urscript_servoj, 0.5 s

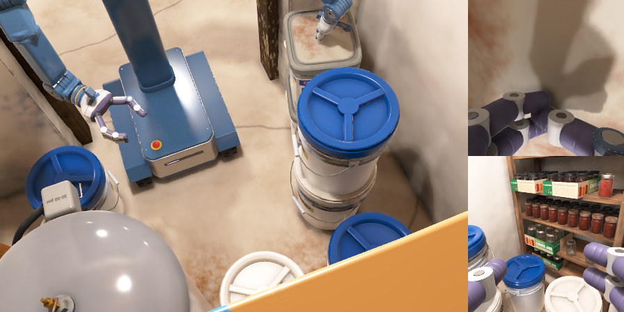R joints 121 0 121 140 -79 -91, 586 -82 969, 75 63 -19, 65 -76 0, 66, tips 0 -42 146, 12 40 146, -12 40 146. L joints 95 57 67 145 45 -74, 276 624 697, -40 1 -91, 63 -72 -29, 0, tips 0 -4 140, 12 -5 141, -12 -2 144. Torso joints 736. Camera 1345 49 2024, -47 8 -88, 33 94 -9
servoj([2.1105, 0.0056, 2.1059, 2.4378, -1.3831, -1.5844]) # right
rq_move(122) # right
set_thumb([0.000, -0.042, 0.146]) # right
set_index([0.012, 0.040, 0.146]) # right
set_middle([-0.012, 0.040, 0.146]) # right
servoj([1.6635, 0.9970, 1.1632, 2.5330, 0.7814, -1.2945]) # left
rq_move(255) # left
set_thumb([0.000, -0.004, 0.140]) # left
set_index([0.012, -0.005, 0.141]) # left
set_middle([-0.012, -0.002, 0.144]) # left
set_torso([0.736])

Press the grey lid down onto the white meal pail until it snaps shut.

servoj([2.1143, -0.0022, 2.1061, 2.4435, -1.3814, -1.5796]) # right
rq_move(123) # right
set_index([0.012, 0.041, 0.147]) # right
set_middle([-0.012, 0.041, 0.147]) # right
servoj([1.6665, 1.0042, 1.1608, 2.5402, 0.7990, -1.3129]) # left
set_thumb([0.000, -0.001, 0.141]) # left
set_index([0.012, 0.001, 0.144]) # left
set_torso([0.735])
